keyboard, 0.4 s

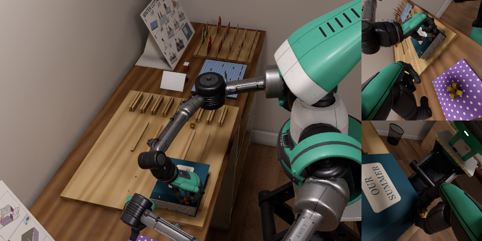R 23 1046 1005, 0 100 2, 97 -1 23, 16, tips 15 31 124, 23 60 125, 6 63 125, -10 40 63, -21 39 57. L -112 984 833, -29 95 7, -27 -1 -96, 18, tips 17 -23 107, 17 -70 108, 6 -44 74, -10 -40 66, -21 -39 59. Base. Camera 1923, 0 60 80, 100 0 0

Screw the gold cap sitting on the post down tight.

R> d2 f1 e40 j1 x15 thumb 1 4 -1 index 0 -3 -1 middle 0 -2 -1 ring 0 0 -4 little 0 1 -3 L> x1
